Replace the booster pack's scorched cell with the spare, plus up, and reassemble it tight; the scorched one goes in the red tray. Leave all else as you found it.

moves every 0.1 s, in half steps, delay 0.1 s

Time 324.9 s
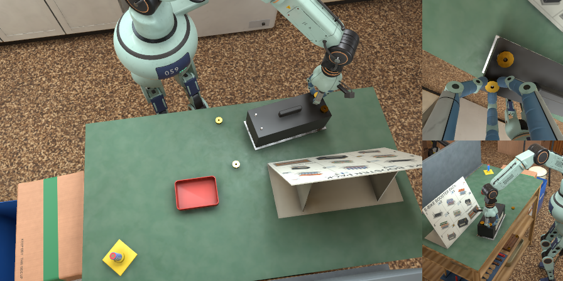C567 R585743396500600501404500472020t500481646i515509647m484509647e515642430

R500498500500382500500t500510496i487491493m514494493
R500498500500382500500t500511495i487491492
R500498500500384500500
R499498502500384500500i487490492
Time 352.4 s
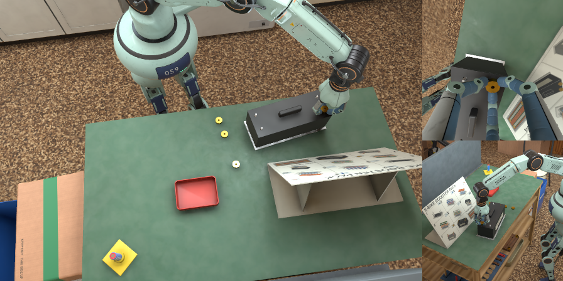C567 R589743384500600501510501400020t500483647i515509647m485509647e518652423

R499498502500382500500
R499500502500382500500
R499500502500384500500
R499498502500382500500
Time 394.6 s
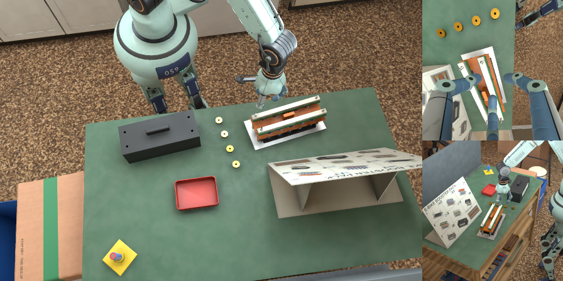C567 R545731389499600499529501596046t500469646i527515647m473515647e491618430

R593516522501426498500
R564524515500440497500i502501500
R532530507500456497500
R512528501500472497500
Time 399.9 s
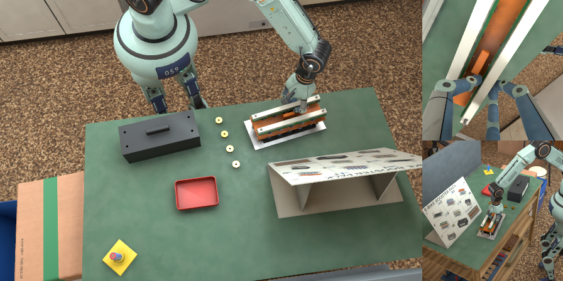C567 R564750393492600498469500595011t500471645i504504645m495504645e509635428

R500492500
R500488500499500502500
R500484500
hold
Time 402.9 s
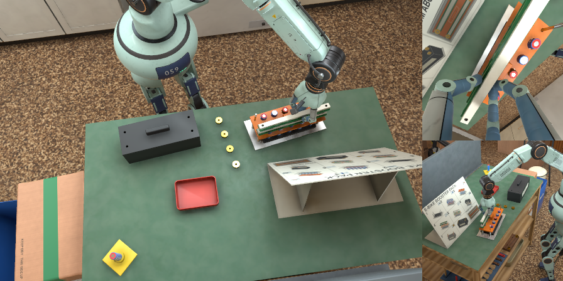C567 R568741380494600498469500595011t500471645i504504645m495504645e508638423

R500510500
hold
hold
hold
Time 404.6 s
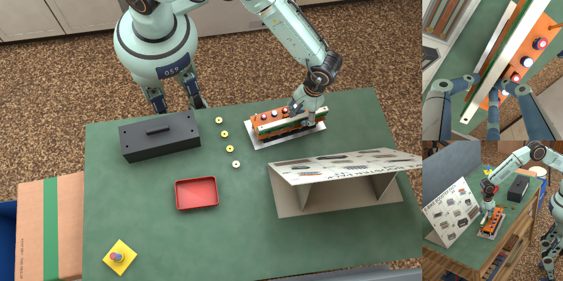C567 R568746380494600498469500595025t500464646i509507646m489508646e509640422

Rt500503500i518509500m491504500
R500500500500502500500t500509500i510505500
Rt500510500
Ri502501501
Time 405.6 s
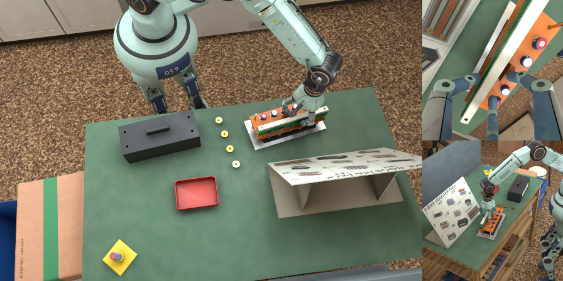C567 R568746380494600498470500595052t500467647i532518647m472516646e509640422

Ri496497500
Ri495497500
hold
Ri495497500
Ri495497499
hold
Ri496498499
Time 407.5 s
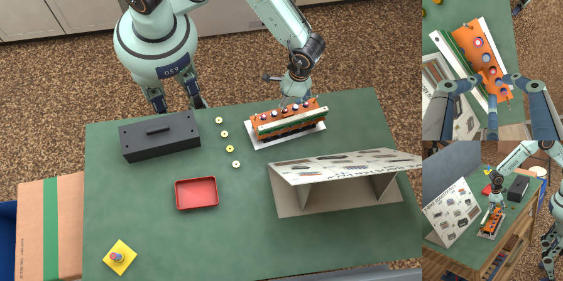C567 R558737388500600500563500578039t500471647i523513646m477513646e499625428

Rt500505500i497499500m503498500
Rt500510496i487492495m513492495
Rt500502500i498499500m502499500
Rt500513494i485491492m515491492
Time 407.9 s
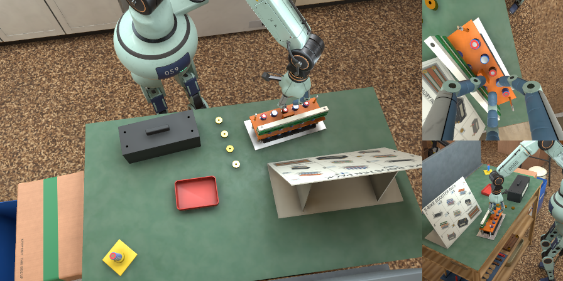C567 R558737388500600500567500574022t500480645i516509645m484509645e499625427

Rt500497502i505503503m495503503
Rm495503502
Ri509505504
hold
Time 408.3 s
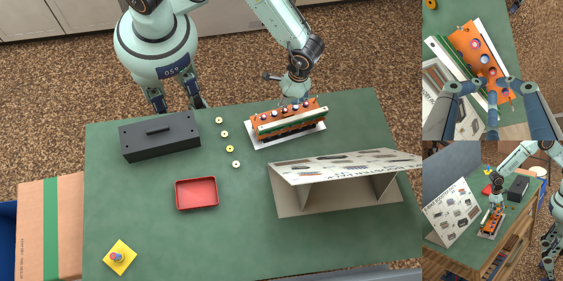C567 R558737388500600500567500575024t500479646i517510646m483510646e499625427

hold
R499510502
R499524502
R500538503
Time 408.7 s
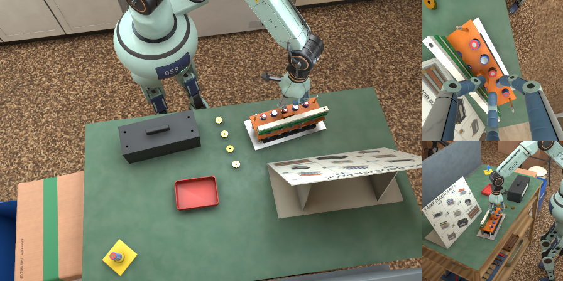C567 R558739388500600500567500575029t500477647i519511646m481511646e499626427

R502548501
R500544500
R498536499
R498528499
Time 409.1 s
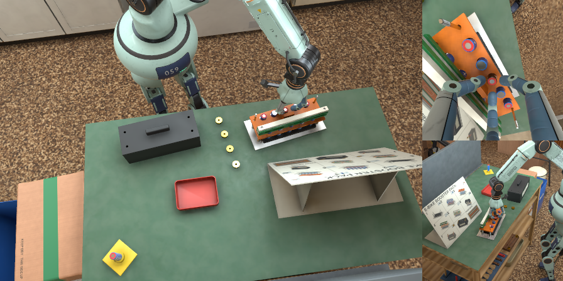C567 R558749388500600500567500575029t500477647i520511646m480511646e503631425

R499524502
hold
hold
R500500500
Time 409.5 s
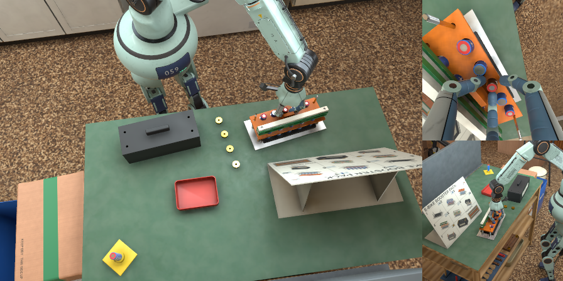C567 R558752389500600500567500575029t500477647i520511646m480511646e504632424

Rt500505500i496498500m504498500
hold
Rt500505500i496498500
Rt500505500i496498500m504498500
Rt500505500i496498500m504498500
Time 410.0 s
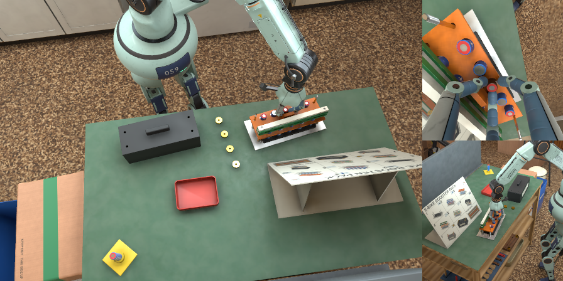C567 R558752389500600500567500575021t500482647i516510646m484510646e504632424

Rt500500499i496498500m499500500
Rt500502499i499499499m501499499
Rt500506497i496497497m506496497
Rt500509497i493496496m510494496
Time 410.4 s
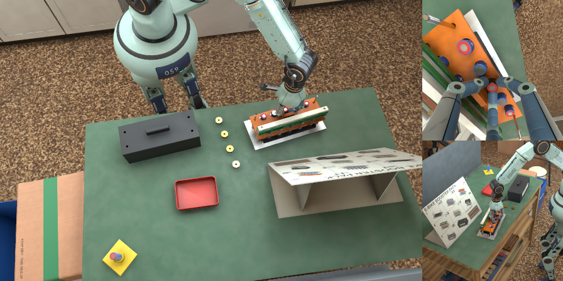C567 R558752389500600500567500575019t500483647i514508647m484510647e504632424

Rt500507497i494497497m508495496
hold
hold
R501490498
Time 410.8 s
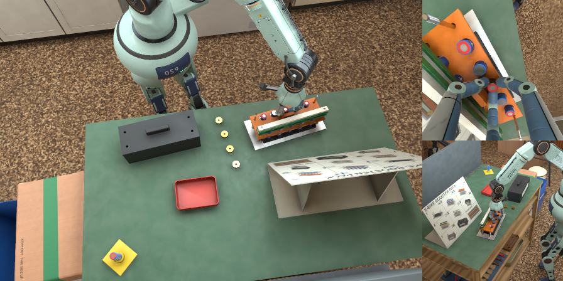C567 R558752389500600500567500575017t500484647i513508646m485509646e504632424

R501480498
R501464498
R500450500
R500438500t500507497i493496497m508494496
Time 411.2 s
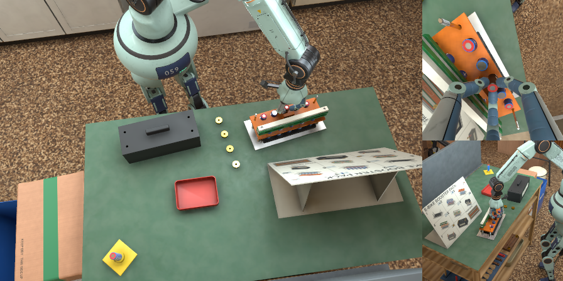C567 R558746388500600500567500575017t500485647i513508646m485509646e502630425

R500432500i492496496m509493495
R500426500t500508497i491495496m510493495
R498424499
R487432488502502501500i492495496
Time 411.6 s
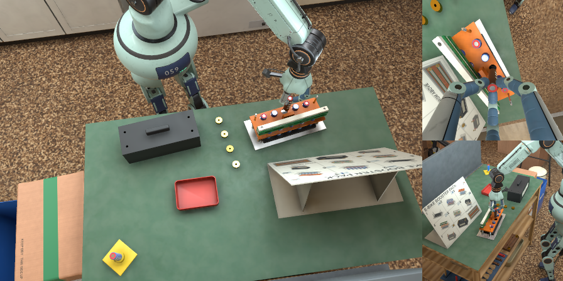C567 R558731388500600499567500575016t500485647i513508646m485509646e497623429

R470446473502504501500
R447472451500510500500
R424492431500514500500
R411500419500516500500
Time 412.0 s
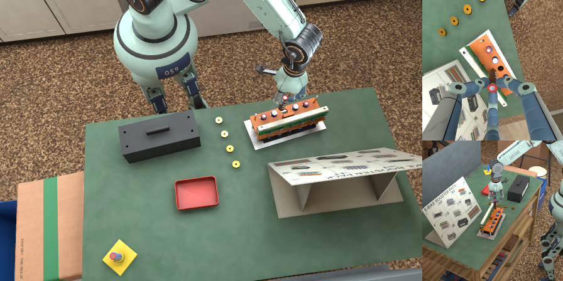C567 R549722380500600500571500571016t500485647i513508646m485509646e490619429

R406500412500516500500
R403500413500516500500
R401500412499518502500
R402500410499518502500
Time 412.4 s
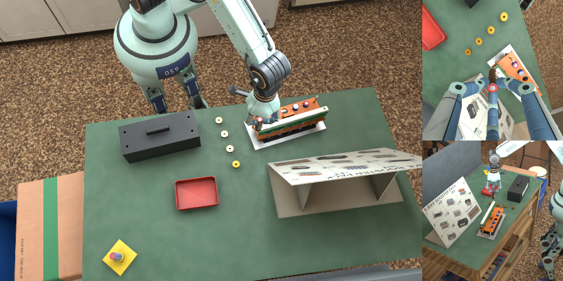C567 R525722359501600500580499560016t500485647i513508646m485509646e479617420

R404500411499518502500
R401500412499518502500
R404500414499516502500
R404500411499516502500
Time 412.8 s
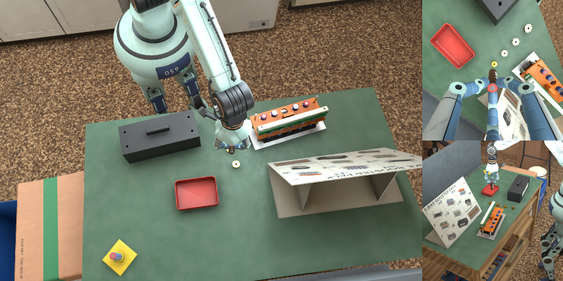C567 R503721340501600500587499549016t500485647i513508646m485509646e471621410

R404504414499518502500
R411518419499518502500
R423538430499518502500
R447564451499518502500
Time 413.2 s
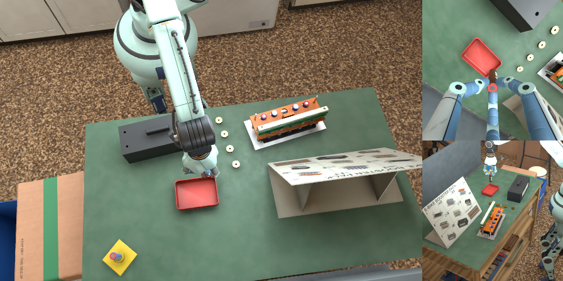C567 R486724324500600501592500538016t500485647i513508646m485509646e465626402

R469578472498516499500
R488564489498512499500
R497542498499508502500
R502520501
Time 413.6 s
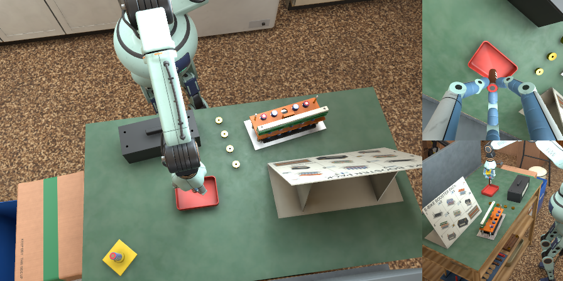C567 R479739318500600501596500527016t500485647i513508646m485509646e463636393

R502506501i492497496m510492495
hold
hold
hold
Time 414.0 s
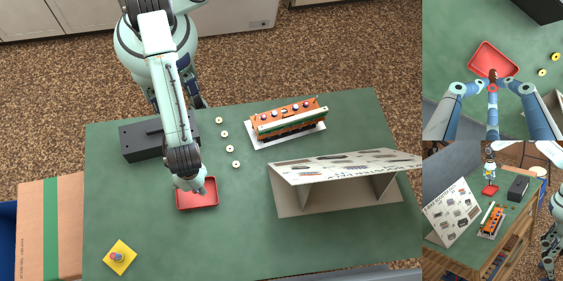C567 R480740318500600500596500527016t500485647i513508646m485509647e463636393

hold
hold
R499512502
R497526500
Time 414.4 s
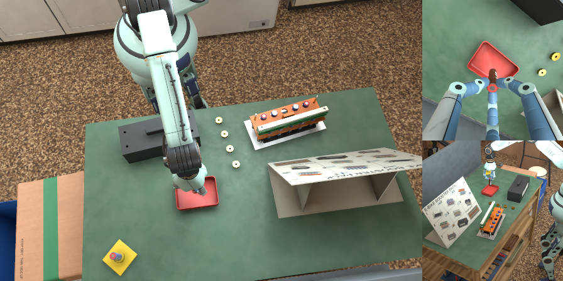C567 R479741319500600500596500527016t500485647i513508646m485509647e463636392

R497540500
R497550500
R499544502
R499532502
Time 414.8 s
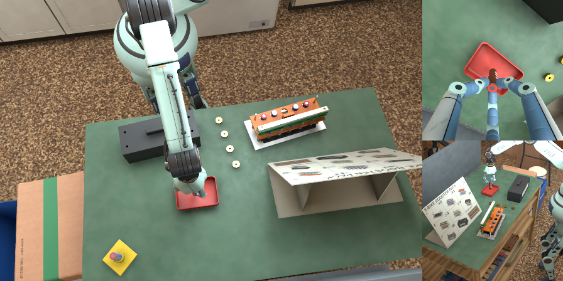C567 R479750319500600500596500527016t500485647i513508646m485509647e464640390

R500522500
R500514500t499508496i493495496
R500508500
hold
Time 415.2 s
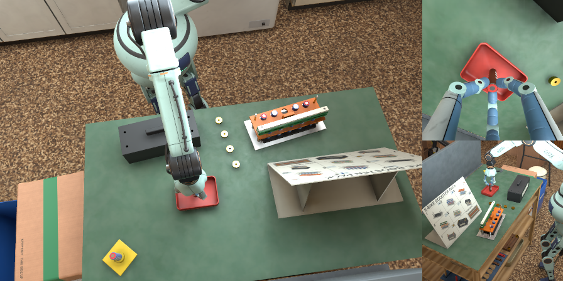C567 R479754319500600500596500527016t500485647i513508646m485509647e464643389

hold
Rt500504498i497498498m505497497
Rt500500501i499500500m501500500
Rt500498500i502501500m498501500
Rt500496500i503502500m496502500
Rt500489499i510505500m491505500
Rt500488500i511506501m490505500
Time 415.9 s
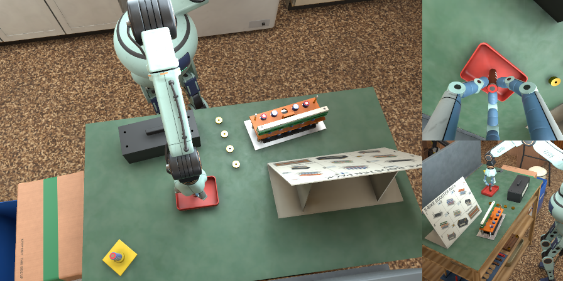C567 R479754319500600500596500527022t500481647i515509646m482510647e464643388

Rt500492500i508504501m495503500
hold
hold
hold
hold
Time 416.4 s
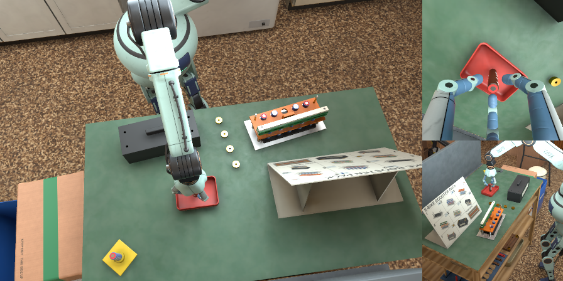C567 R479754319500600500596500527040t500472647i524514647m475514647e464643388

hold
R500492500
R500480500
R500462500
R500442500497498500500
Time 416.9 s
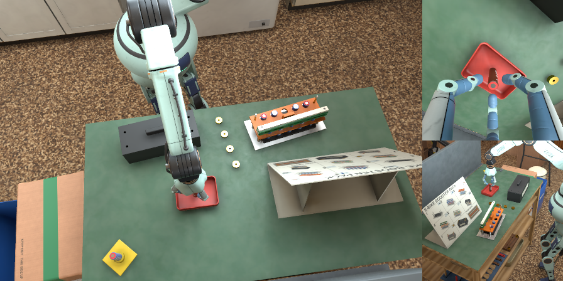C567 R479750319500600500596500527040t500472647i524514647m476514647e464640390

R494432498493498500500
R484434491492496501500
R463450475490496503500
R438476459489496502500
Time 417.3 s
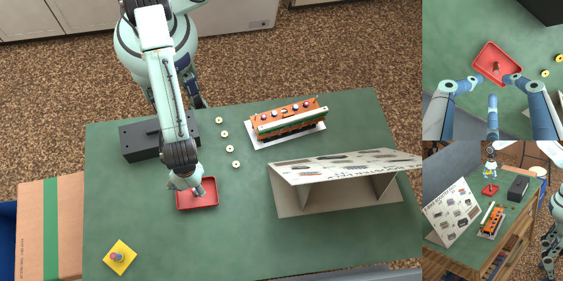C567 R476737317499600495596502529040t500472647i524514647m476514647e462634394

R416494445486494502500
R405498437486494502500
R397500434485494504500
R396500432485494504500
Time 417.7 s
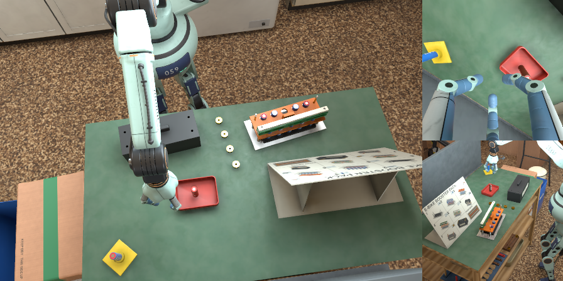C567 R455735303498599484594507533040t500472647i524514647m476514647e452636391

R394502431485494504500
R397502434485496504500
R400506430482496504500
R406514425482494504500
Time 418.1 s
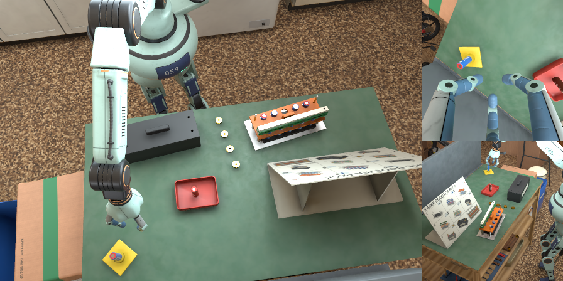C567 R434735289497597474593512536040t500472647i524514647m476514647e444642386

R424526424484494505500
R449542425485496504500
R473542440488496503500
R490532460490498503500
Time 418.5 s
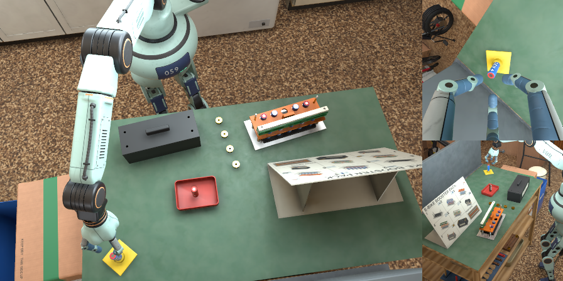C567 R419743272496593464590519538040t500472647i524514647m476514647e434662378

R498518479
R502508491497500500500
hold
hold
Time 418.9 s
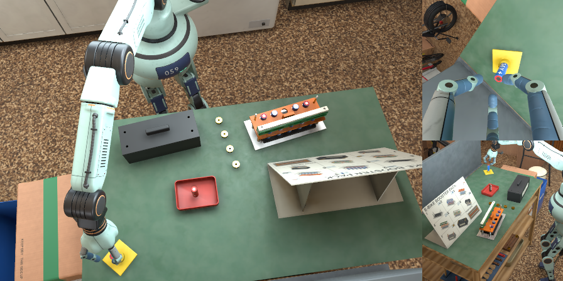C567 R418745269495592461590521538040t500472647i524514647m476514647e434666376

hold
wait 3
R506510499
R510522500t500501500i499499500
R508528499t500504498i495497498m505497498
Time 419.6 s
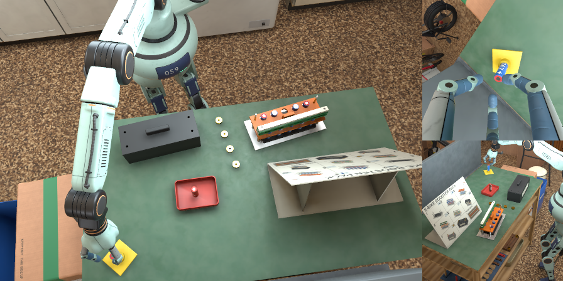C567 R419746269495592461590521538040t500472647i524514647m476514647e434666376

R504528498t500503500i498498500m503498500
R501528498t500504499i495497499m505497499
R500524500t500507498i492495497m508495497
R500514500t500501499i498499499m502499499
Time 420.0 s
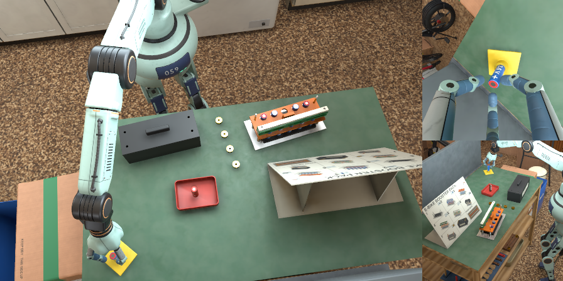C567 R420752269495592461590521538033t500475646i521512646m479512646e435670375

Rt500498501i503502501m497501501
hold
Rt500502502i499500502m501500502
Rm503499501
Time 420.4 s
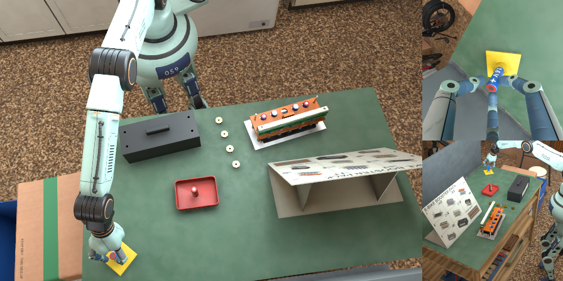C567 R420754269495592461590521538031t500476646i520512646m480511646e435671375

Rt500505500i496498500m504498500
Rt500506500i495497500m505497500
Rt500506500i495497500
Rt500506500m504497500
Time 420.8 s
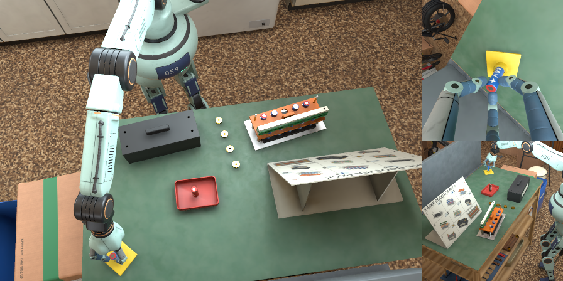C567 R420754269495592461590521538022t500482647i516510647m484510647e435671375

Rt500502499i498499499m501499499
Rt500505497i493496496m507496496
Rt500509495i488493493m512493493
Rt500512494i485491491m514492492
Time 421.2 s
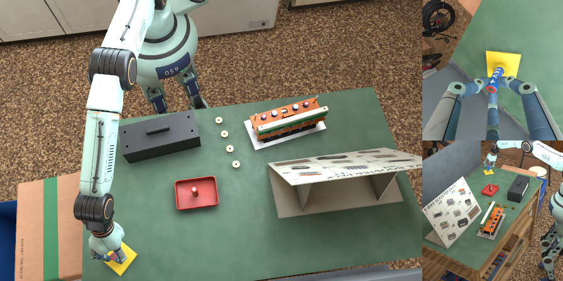C567 R420754269495592461590521538018t500483647i515509647m485509646e435671375

Rt500509496i488493494m511493495
Rt500507497i490494495m508494496
hold
hold
